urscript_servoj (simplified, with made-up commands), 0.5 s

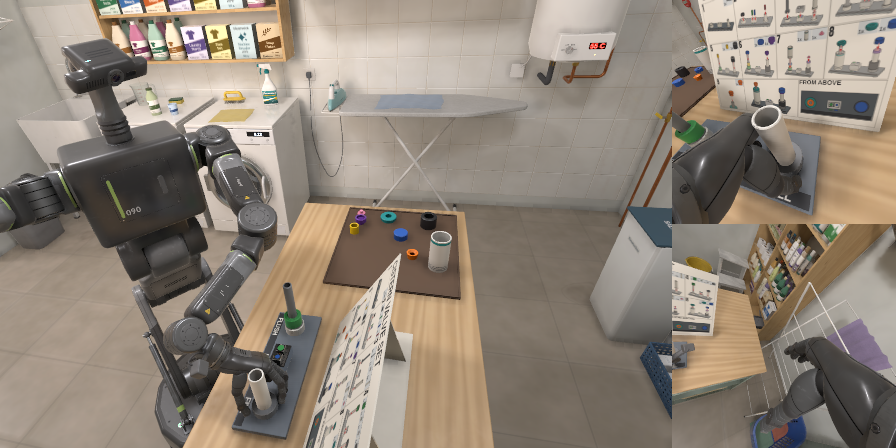R joints 112 43 -70 78 -103 97 -147, 544 -272 1318, 0 0 -100, 100 0 0, 96, tips 15 -12 123, 21 106 124, 4 106 125, -13 107 122, -28 104 102. L joints 71 -3 -90 57 34 -96 147, 596 18 892, 39 -9 -92, -22 -97 0, 59, tips 15 -10 124, 24 -83 125, 7 -84 125, -10 -40 66, -21 -39 59. Torso joints 349. Base. Camera 1071 -82 1654, -68 46 -57, 59 80 -6
right: servoj([1.9589, 0.7432, -1.2181, 1.3646, -1.8001, 1.6929, -2.5695])
right: rq_move(0)
right: set_thumb([0.015, -0.012, 0.123])
right: set_index([0.021, 0.106, 0.124])
right: set_middle([0.004, 0.106, 0.125])
right: set_ring([-0.013, 0.107, 0.122])
right: set_little([-0.028, 0.104, 0.102])
left: servoj([1.2466, -0.0442, -1.5740, 0.9941, 0.5849, -1.6780, 2.5689])
left: rq_move(99)
left: set_thumb([0.015, -0.010, 0.124])
left: set_index([0.024, -0.083, 0.125])
left: set_middle([0.007, -0.084, 0.125])
left: set_ring([-0.010, -0.040, 0.066])
left: set_little([-0.021, -0.039, 0.059])
set_torso([0.349])
set_base([0.000, 0.000, 0.0000])

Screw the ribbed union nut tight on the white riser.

right: servoj([1.9593, 0.7411, -1.2184, 1.3654, -1.8004, 1.6936, -2.5671])
left: servoj([1.2433, -0.2024, -1.5269, 0.6999, 0.6157, -1.7465, 2.6586])
left: set_thumb([0.015, -0.009, 0.124])
left: set_index([0.024, -0.084, 0.125])
left: set_middle([0.007, -0.083, 0.125])
left: set_ring([-0.010, -0.040, 0.065])
left: set_little([-0.021, -0.039, 0.058])
set_base([0.000, 0.000, -0.0001])
